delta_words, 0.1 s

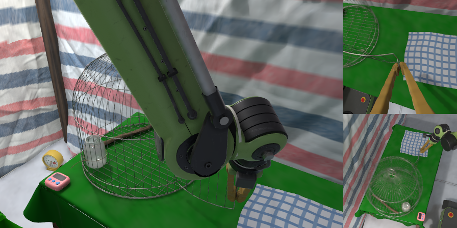R 141 485 500, 6 92 40, 99 1 -17, 0. Camera 597, 0 49 87, 100 0 0

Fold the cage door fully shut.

R right 18 away 23 ccw 9 open 1
